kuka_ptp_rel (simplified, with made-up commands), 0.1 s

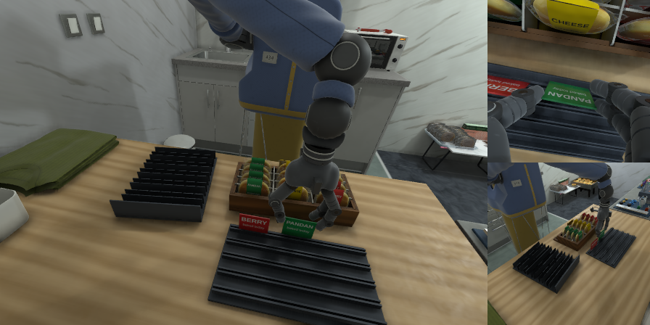R joints 112 -2 -118 87 -62 23 74, 758 192 81, 0 0 -100, -27 96 0, 66, tips 0 -46 176, 15 38 177, -15 48 178. Torso joints 604. Base. Camera 1167 160 503, -79 -23 -57, -31 95 5

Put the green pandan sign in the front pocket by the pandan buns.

PTP_REL {A1 1.48, A2 0.45, A3 0.58, A4 1.13, A5 -0.60, A6 0.59, A7 0.48}
GRIP(50.3)
